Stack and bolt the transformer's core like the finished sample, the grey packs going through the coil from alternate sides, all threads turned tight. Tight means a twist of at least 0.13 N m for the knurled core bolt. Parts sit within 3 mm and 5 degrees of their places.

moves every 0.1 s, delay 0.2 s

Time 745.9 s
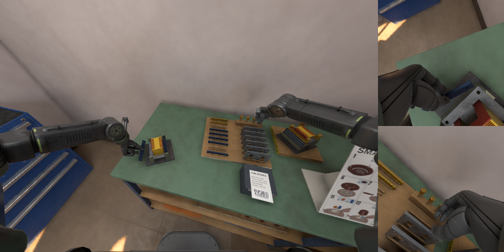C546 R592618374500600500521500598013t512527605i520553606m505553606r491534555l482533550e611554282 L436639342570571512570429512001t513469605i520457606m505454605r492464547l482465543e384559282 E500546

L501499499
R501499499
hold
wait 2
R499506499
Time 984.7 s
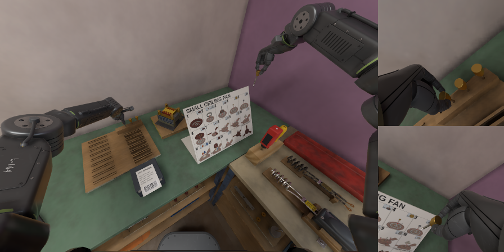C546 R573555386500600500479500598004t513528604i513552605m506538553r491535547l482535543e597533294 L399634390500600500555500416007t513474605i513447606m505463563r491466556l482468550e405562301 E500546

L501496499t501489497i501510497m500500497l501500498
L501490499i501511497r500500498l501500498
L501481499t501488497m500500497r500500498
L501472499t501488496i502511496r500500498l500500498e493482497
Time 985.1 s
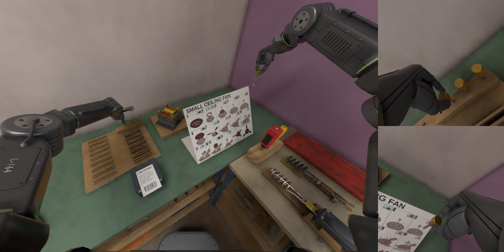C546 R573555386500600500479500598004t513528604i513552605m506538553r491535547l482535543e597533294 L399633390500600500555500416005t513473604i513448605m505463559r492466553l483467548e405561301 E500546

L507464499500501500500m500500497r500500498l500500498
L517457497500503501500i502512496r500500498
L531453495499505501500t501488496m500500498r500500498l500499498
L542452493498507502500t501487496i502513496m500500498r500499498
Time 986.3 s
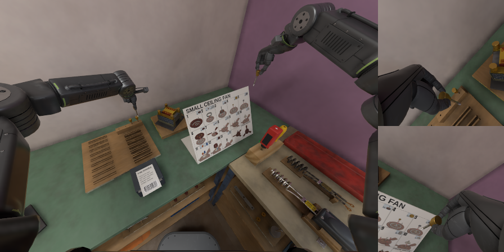C546 R573556386500600500479500598004t513528604i513552605m506538553r491535547l482535543e597533294 L429602386496600498539500408005t513473604i514448605m505462553r492465548l482466543e404541300 E500546

hold
hold
hold
hold
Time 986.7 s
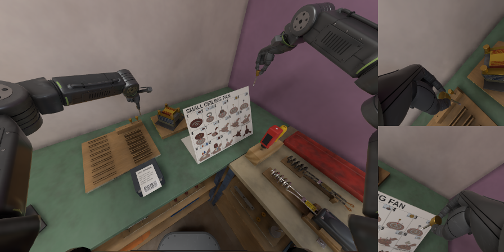C546 R573555386500600500479500598004t513528604i513552605m506538553r491535547l482535543e597533294 L433601385496600497537499407005t513473604i514448605m505462553r491464547l482465543e406540301 E500546

hold
B500500504
B500500511
B500500520
B500500528
B500500536
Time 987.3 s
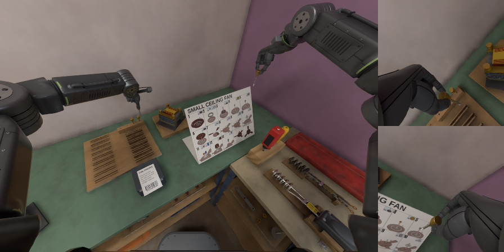C546 R573556386500600500479499598004t513528604i513552605m506538553r491535547l482535543e597533294 L432601385496600497537499407005t513473604i514448605m505462553r491464547l482465543e405541301 E500546

B501500544
B501500551
B500500558
B500500564
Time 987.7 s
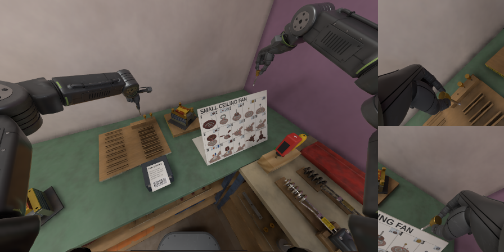C546 R573555386500600500479499598004t513528604i513552605m506538553r491535547l482535543e598533292 L432601385496600497537499407005t513473604i514448605m505462553r491464547l482465543e407541302 E500546

L501499499 B501500570
B501500574
B500500578
B500500582
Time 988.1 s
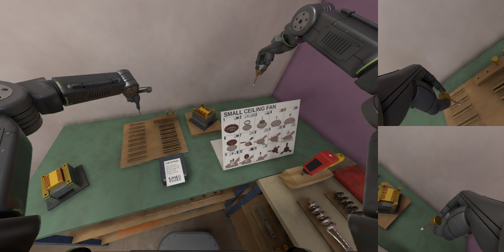C546 R573555386500600500479500598004t513528604i513552605m506538553r491535547l482535543e599533292 L432601385496600497537499407005t513473604i514448605m505462553r491464547l482465543e408541303 E500546

B501500585
B501500586
B501501587
B501501587
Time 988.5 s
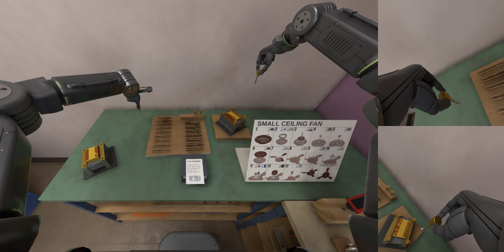C546 R574555386500600500479500598004t513528604i513552605m506538553r491535547l482535543e600533290 L433601385496600497537499407005t513473604i514448605m505462553r491464547l482465543e409540302 E500546

B501500586
B500500584
B500500582
B501500579
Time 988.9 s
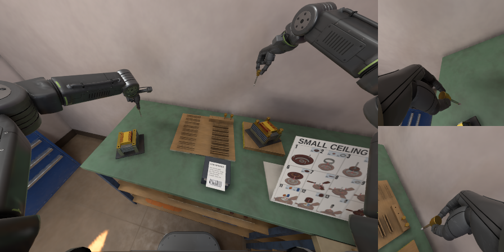C546 R574556385500600500479500598004t513528604i513552605m506538553r491535547l482535543e600532288 L433601384496600497537499407005t513473604i514448605m505462553r491464547l482465543e408540301 E500546

B501500576
L501499498 B500501571
B500501565
B501500559
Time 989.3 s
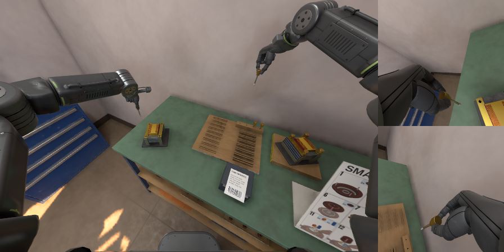C546 R573555385500600500479500598004t513528604i513552605m506538553r491535547l482535543e600532289 L432601383496600497537499407005t513473604i514448605m505462553r491464547l482465543e406540300 E500546

B501499553
B500500546
B500500538
B500500529
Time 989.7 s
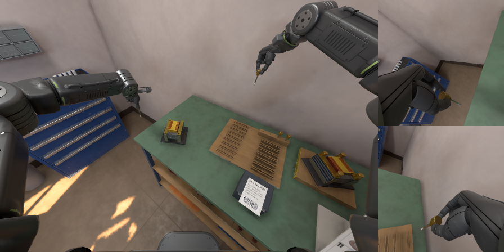C546 R573555385500600500479500598004t513528604i513552605m506538553r491535547l482535543e598532291 L432601383496600497537499407005t513473604i514448605m505462553r491464547l482465543e404540297 E500546

B500500521
B500500513
hold
hold
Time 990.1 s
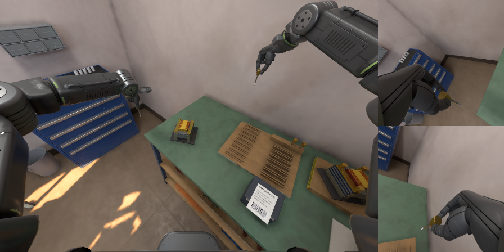C546 R573555385500600500479500598004t513528604i513552605m506538553r491535547l482535543e598532291 L432601383496600497537499407005t513473604i514448605m505462553r491464547l482465543e405540298 E500546

hold
hold
hold
R495505498500499500500 L507501497500501500500
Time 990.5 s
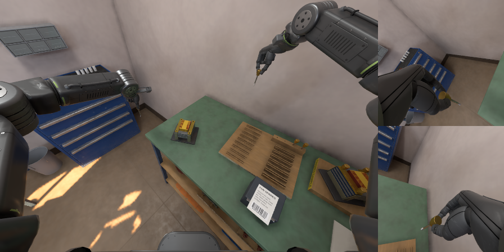C546 R573555385500600500479500598004t513528604i513552605m506538553r491535547l482535543e597532291 L432601383496600497537499407005t513473604i514448605m505462553r491464547l482465543e404540297 E500546

R489511499500498500500 L516503495500503500500
R481520500500496500500 L527507493501505500500t503486496
R474527501500495500500 L535510492501506499500
R466536501501493501500 L545513490501508499500
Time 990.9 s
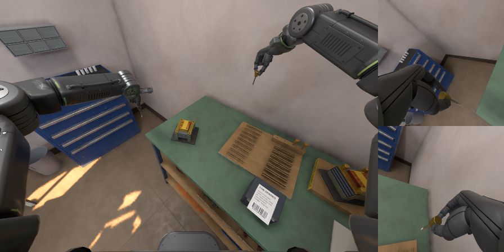C546 R571557385500600500478500598004t513528604i513552605m506538553r491535547l482535543e598533291 L434601383496600497536499407005t513473604i514448605m505462553r491464547l482465543e405540298 E500546

R459541501501492501500 L553515488501510499500e519506512
R454545502501491501500 L558517486502513499500e522505513
R451547502501491501500 L561518483502514499500
R450548502501490500500e477519518 L559517482502515499500
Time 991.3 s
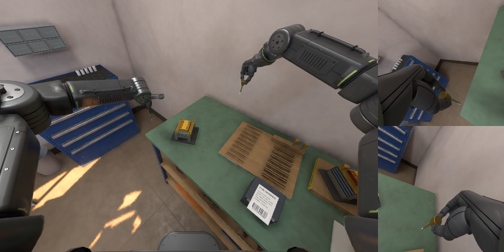C546 R561568386500600501471499596004t513528604i513552605m506538553r491535547l482535543e596537294 L447605380496600499528500404005t514473605i514448605m505462553r491464547l482465543e408541300 E500546

R450548501501489500500e475520518 L556514482502514499500
R450547501501488500500e471520519 L549511485502512499500
R450546501501487501500 L542508487502509499500
R449545501501486501500 L532505491502506499500
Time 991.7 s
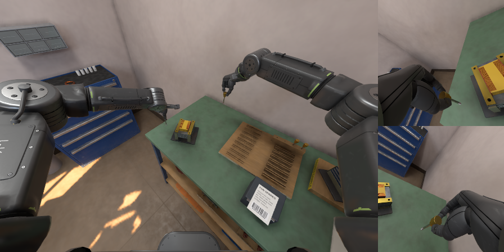C546 R542586387500600502459499591004t513528604i513552605m506538553r491535547l482535543e591543299 L469612375497600502509502400005t514473605i514448605m505462553r491464547l482465543e415543304 E500546

R449544501501485500500 L523503494501504499500t501486495
R448541501502484500500 L514501496
R450537501502484500500
R455531501502485500500
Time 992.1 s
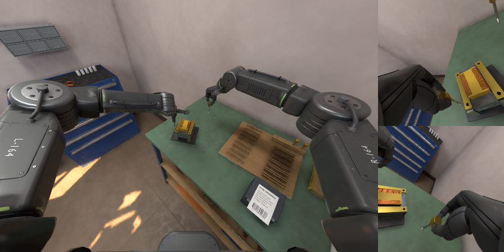C546 R524601389499600502444498583004t513528604i513552605m506538553r491535547l482535543e581551305 L480614372499600504502504400005t514473605i514448605m505462553r491464547l482465543e420544306 E500546

R462525500501488500500
R472518500501491501500
R480512499501494501500
R490506498
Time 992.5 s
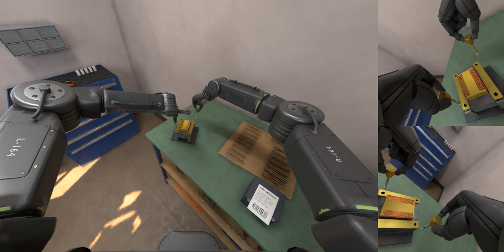C546 R509612390499600503431497572004t513528604i513552605m506538553r491535547l482535543e568559309 L481614372499600504502504400005t514473604i514448605m505462553r491464547l482465543e421545307 E500546

R496502498 Lt500487495
hold
hold
hold
